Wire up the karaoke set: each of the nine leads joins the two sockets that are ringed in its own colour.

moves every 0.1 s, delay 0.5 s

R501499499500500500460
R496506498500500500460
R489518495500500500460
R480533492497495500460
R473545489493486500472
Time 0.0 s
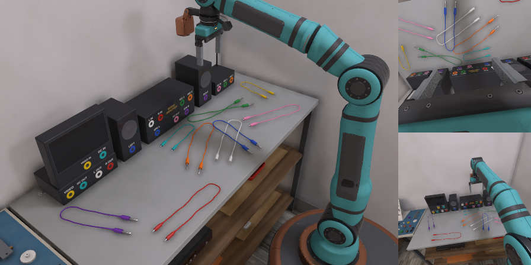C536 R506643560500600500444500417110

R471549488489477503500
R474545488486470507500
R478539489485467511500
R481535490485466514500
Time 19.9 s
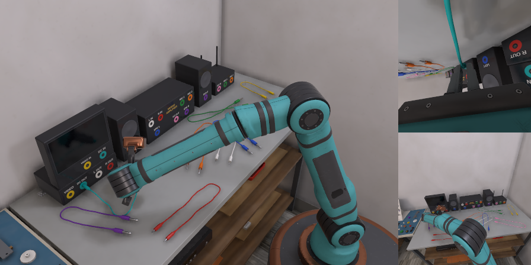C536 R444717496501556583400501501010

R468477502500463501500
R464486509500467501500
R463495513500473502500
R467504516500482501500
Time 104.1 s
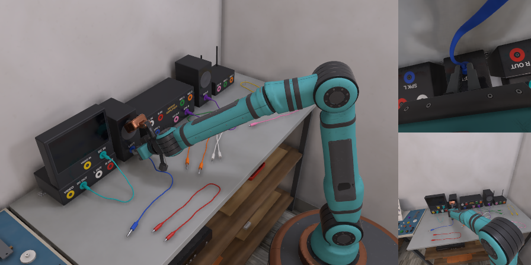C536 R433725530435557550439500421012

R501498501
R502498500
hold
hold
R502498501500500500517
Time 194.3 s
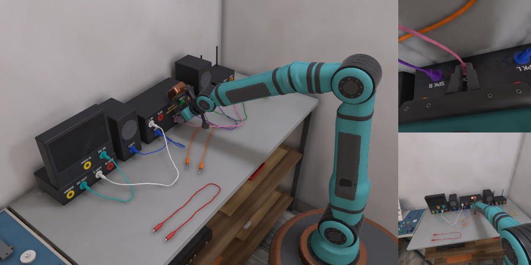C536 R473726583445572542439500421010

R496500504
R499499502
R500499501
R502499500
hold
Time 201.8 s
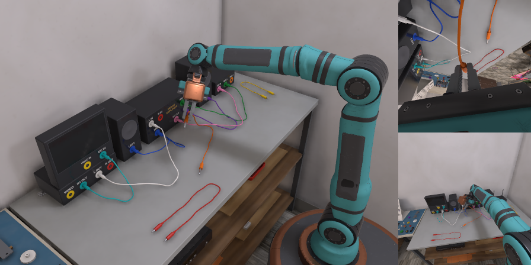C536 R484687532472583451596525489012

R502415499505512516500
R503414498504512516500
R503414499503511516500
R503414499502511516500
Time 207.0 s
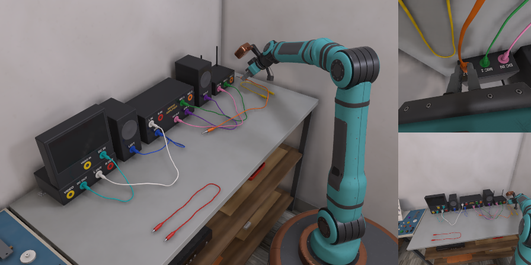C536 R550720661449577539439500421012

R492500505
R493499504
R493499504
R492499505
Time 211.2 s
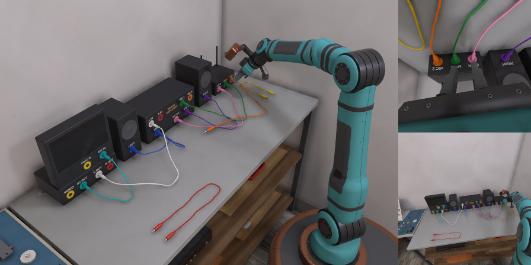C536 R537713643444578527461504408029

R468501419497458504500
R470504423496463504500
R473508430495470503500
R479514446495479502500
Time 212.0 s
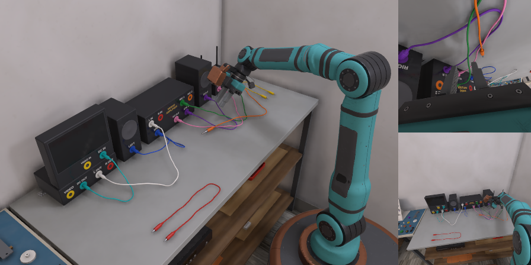C536 R515714590445578471550503413029

hold
hold
hold
hold
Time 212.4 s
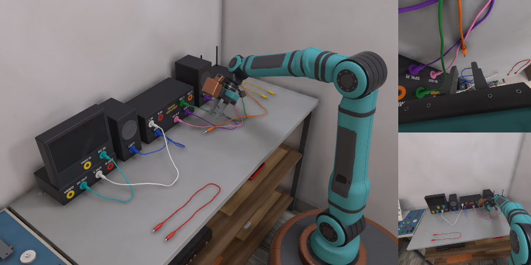C536 R510719576450576458565501424029

R494502493500502499494
R487507488501504499500
R480513482501507498500
R479518481501509498500
R482522484501508498500
R488524489501506499500
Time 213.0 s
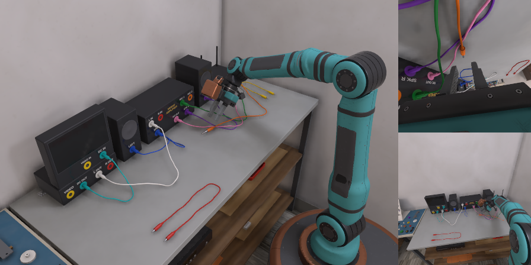C536 R509720575451576457566500425029

R494522494
R498517497
R500510498
hold
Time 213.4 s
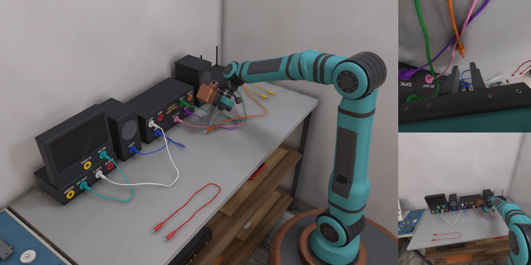C536 R504724571450577461561499421023

R500501499
hold
hold
hold
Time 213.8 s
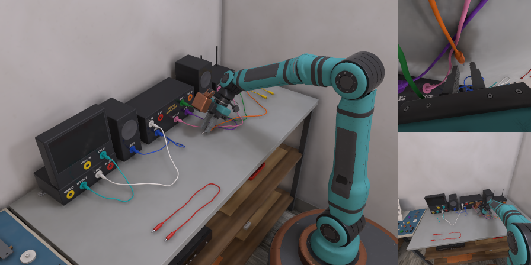C536 R501731568448578464557499418023

R505499504500500500526
R509499508
R513498510500500501500
R514498510
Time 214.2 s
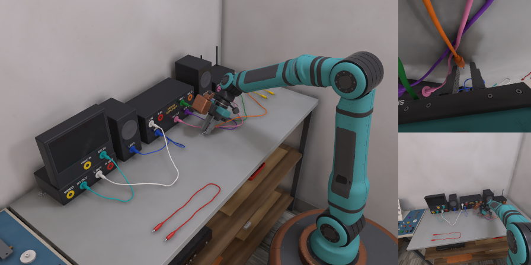C536 R501732568448578464557500418023

R513499508
R510499506
R507499504
hold
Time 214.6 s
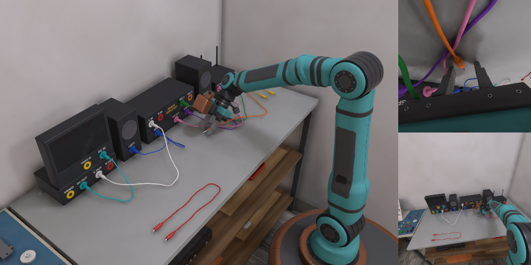C536 R502733569448578464557499418049

hold
hold
hold
R500499499500500500460
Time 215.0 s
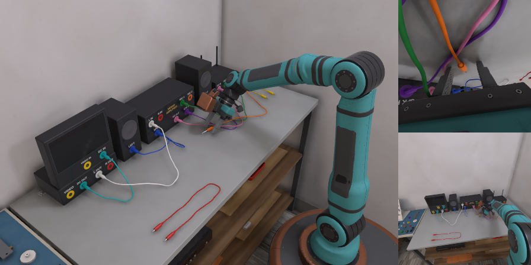C536 R506732572448577464557500418049

R500499499500500500460
R500499499500500500463
hold
hold
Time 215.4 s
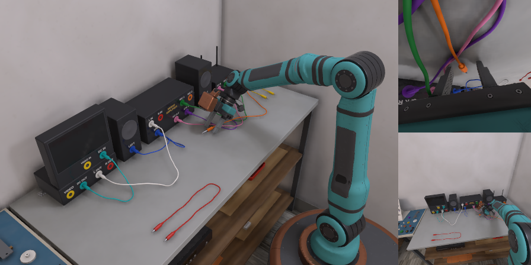C536 R506732573448577464557500418049

hold
hold
hold
R504489502
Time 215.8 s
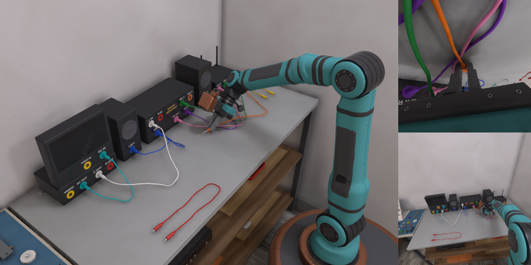C536 R506732573448577464557500418012

R507479504
R509472505500501500500
R509472505500502500500
R506480503
R503488502500502500500
hold
R501498499
hold
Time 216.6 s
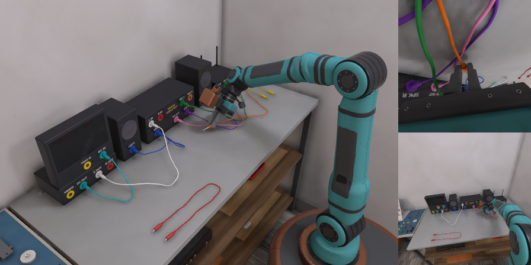C536 R508728574448577464556500417012

hold
hold
R507486503
R513473508501502501500
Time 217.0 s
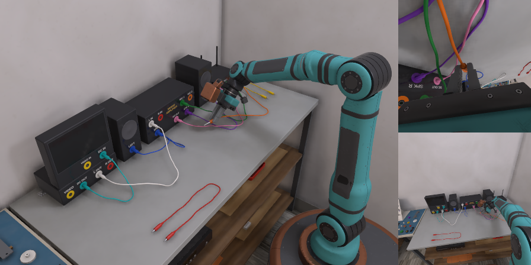C536 R509723575447577465555500416012

R517458512501511501500
R517451514501523502500
R512450514500533503500
R507452513501538504500
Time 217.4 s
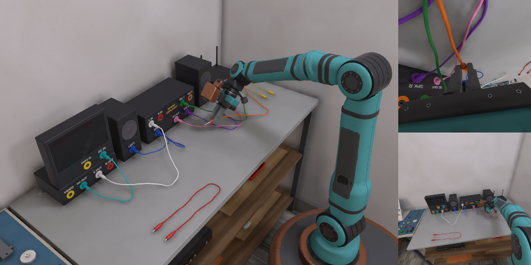C536 R510723575447577465554500416012

R499455511501540504500
R494458510501542504500
R486466511501542504500
R482478513501542504500
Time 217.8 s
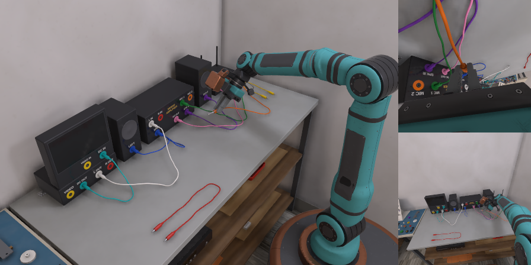C536 R515710579441577474541501409012

R479496514501540504500
R479511514501536504500
R478519514502530504500
R477522515502524503500
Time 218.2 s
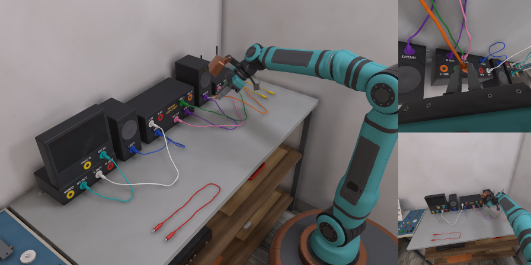C536 R514696583433575503498501400012

R477521516501516502500
R478519515
R485513511
hold
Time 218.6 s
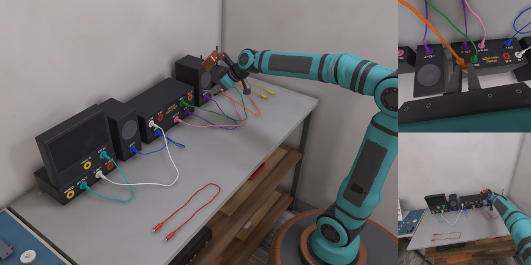C536 R508695588438572531455501411012

hold
hold
R500499499
hold
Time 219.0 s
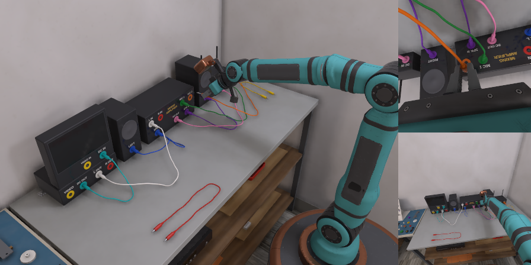C536 R501702593444571543440500420012

R499502500
R498509501
R496515503500501501500
R494520504
R493518506
R492513506
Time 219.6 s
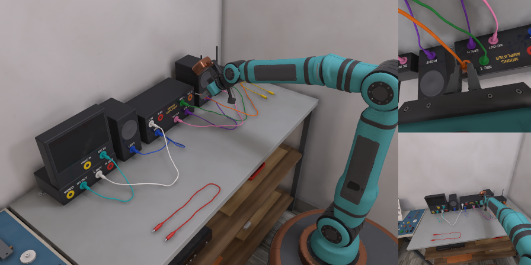C536 R499703594444571543440500420012

R492507507
R492502506
R493500505
R493499505
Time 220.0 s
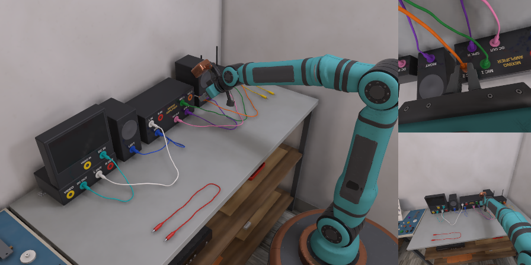C536 R498708595443570543439500421012

R493499505
R492499505
R492499506
R491499506
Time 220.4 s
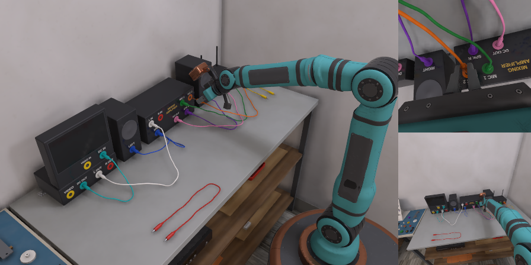C536 R495711598443570543439500421012

R491499506
R491499506
R492499506
R492500505
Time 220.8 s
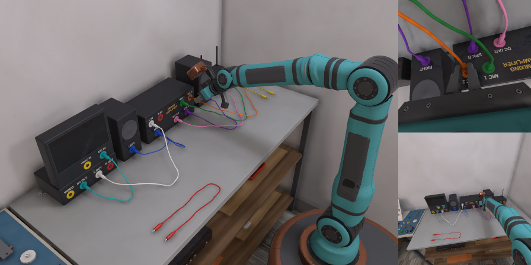C536 R493712600443570543439500421012

R491500506
R491500507
R491500506
R491501506
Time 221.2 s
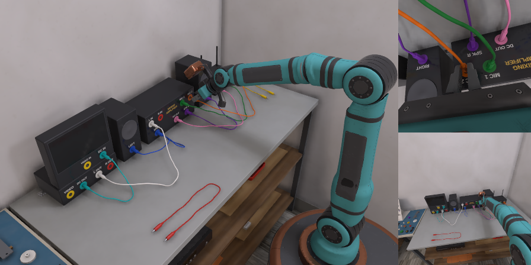C536 R490712602444570543439500421012

R492501506
R492501505501500501500
hold
hold
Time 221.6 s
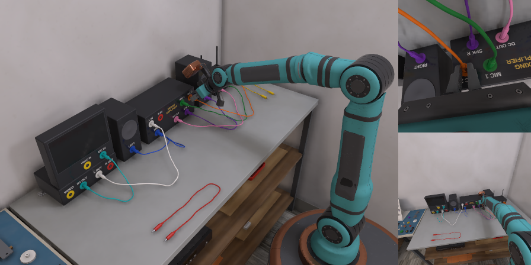C536 R489712603444571543439500421012

hold
R495500503
R498499501
R500499500
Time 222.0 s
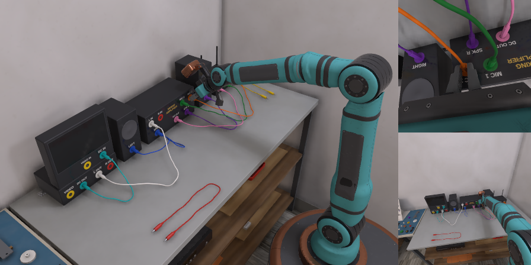C536 R488712603444571543439500421012

R501499499
hold
hold
hold
R500498499501500501517
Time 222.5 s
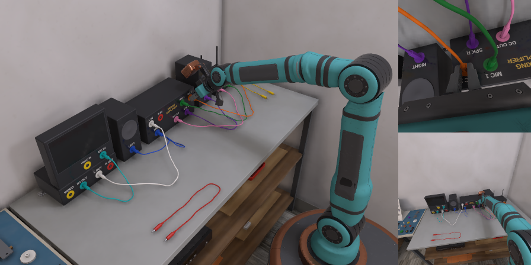C536 R488712603444571543439500421012

hold
hold
R501499499500500500500
R504492497
R510481493
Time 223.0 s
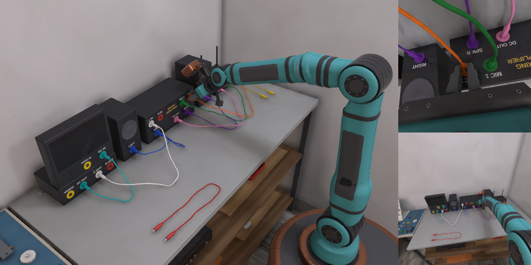C536 R488712603444570543439500421012

R524470494499500499500
R542465498497501497500
R558472509493502493500
R568485520488504488500
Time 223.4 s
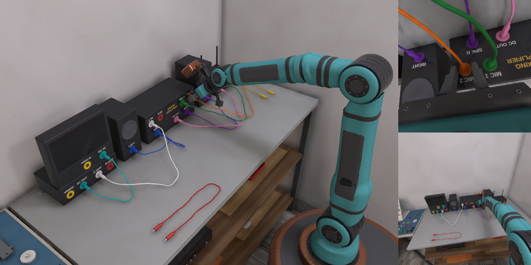C536 R488711603443570544439500421029

R572499530484506483500
R574509536481507480500
R575514538480507479500
R575516539479508478500
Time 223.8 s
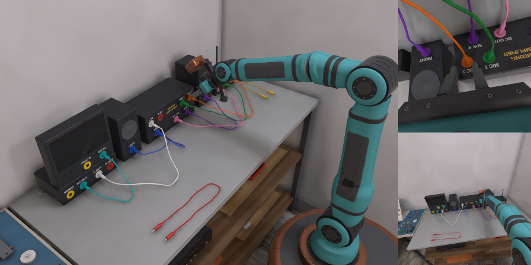C536 R494704602444571543439500421029

R575516539480508478500
R574516539480508478500
R574517539480507478500
R573517539480507478500
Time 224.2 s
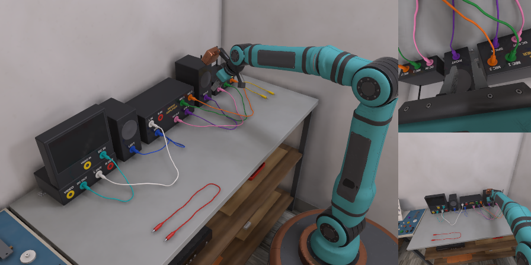C536 R516702610458585533435498424029

R570518537482506481500
R565519534486505485500
R553522527491504489500
R538525519495502493500
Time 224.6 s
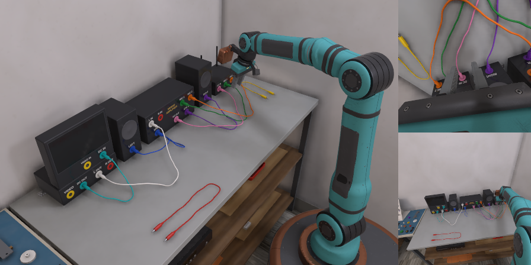C536 R540707622482597515428497431029

R523522511
R511514505
hold
hold
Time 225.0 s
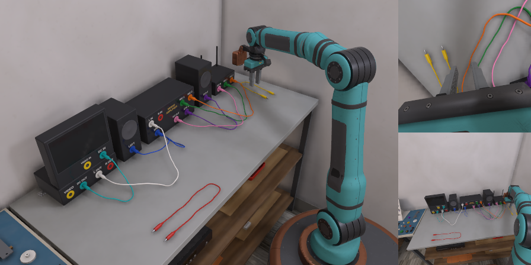C536 R563713635502600495423498436029

hold
hold
hold
hold
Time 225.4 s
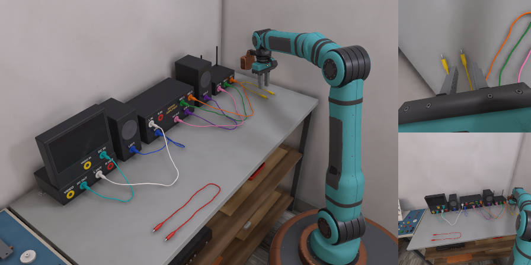C536 R573721640508599490422500438029

hold
R500499498
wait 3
R503507496500499500500
R505517494499499500500
R506525494499498500500
R505527495
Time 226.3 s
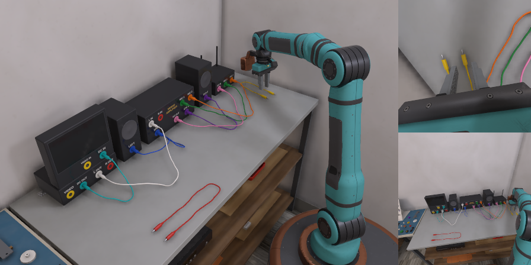C536 R573721640508599490422500438029

R503524496
R502518497
R501511498
hold
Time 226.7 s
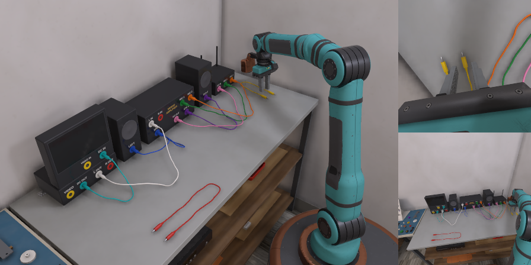C536 R574725639508599489422500437029

hold
hold
hold
R500498499500500500470
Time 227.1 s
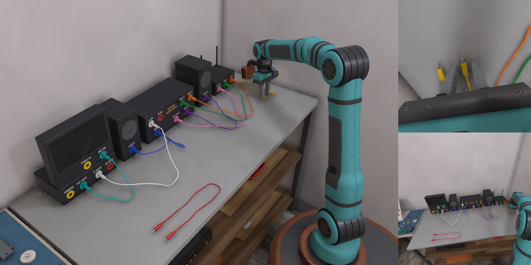C536 R575733638509599489423500436029

hold
hold
hold
hold
hold
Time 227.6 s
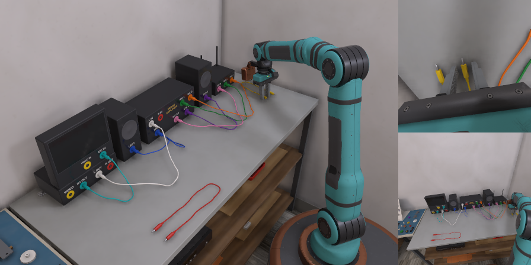C536 R575734638509599489423500436029

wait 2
R497485504501500500500
R493469508502500500500
R490448510506500502500
R489434510510501503500
R490423507513503505500
R491419504514505506500
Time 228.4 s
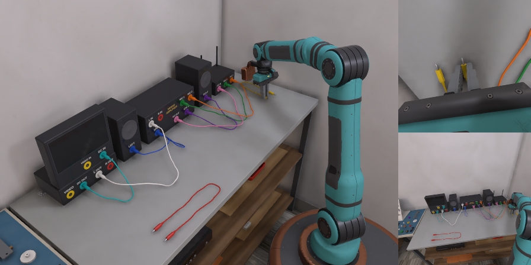C536 R575733638509599489423500436010

R493417501515507506500
R494417499515509507500
R496417498515512507500
R496417498515514508500
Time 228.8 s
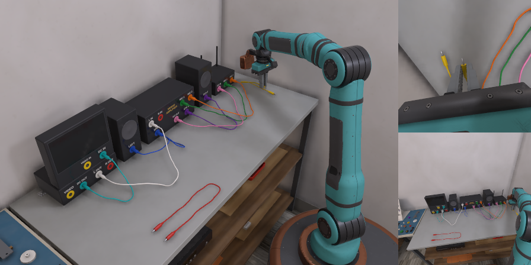C536 R572717642507600496423503437010

R497417498514516510500
R496416497514518511500
R494417494513520513500
R489419488513520514500
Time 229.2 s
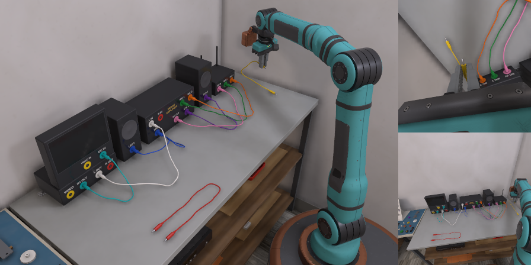C536 R569691642500599512417507444010

R480427477511519515500
R470438465508517515500
R459456452504514515500
R452473444501512514500
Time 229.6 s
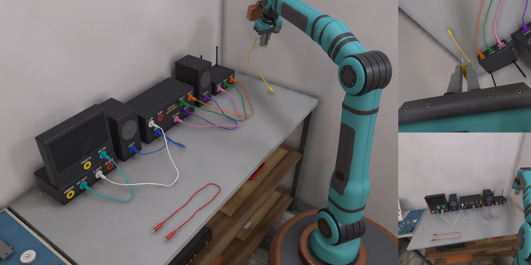C536 R568664642493596528408505462010

R448487438498510513500
R447496436496509513500
R447500435494508513500
R446502435493508512500
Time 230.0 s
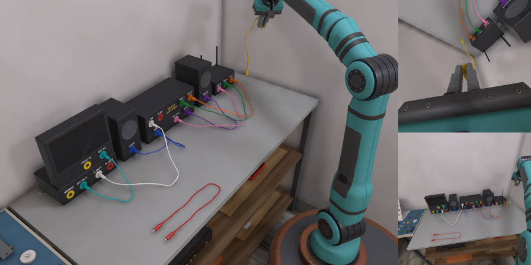C536 R561641635486590541402493482010

R446502435493508512500
R446503435492507512500
R446502435491507512500
R446503435491507511500
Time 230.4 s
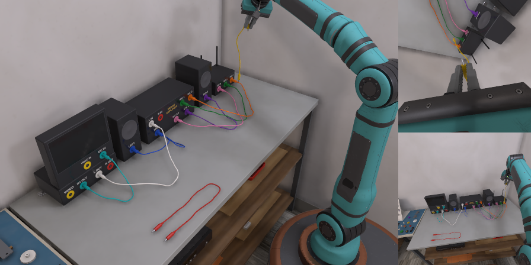C536 R544637616478588542403478494010

R445503435490507510500
R445502434490506510500
R445502435489506510500
R446502435489506509500
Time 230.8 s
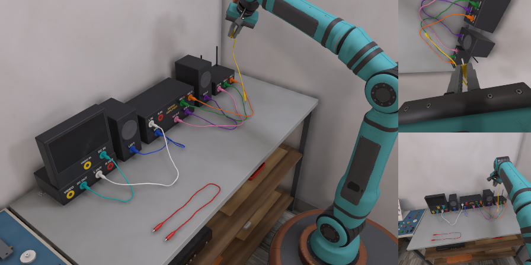C536 R526638595470587538406465505010

R446503435488507509500
R446503435488507508500
R446503435488507508500
R446502435487508507500
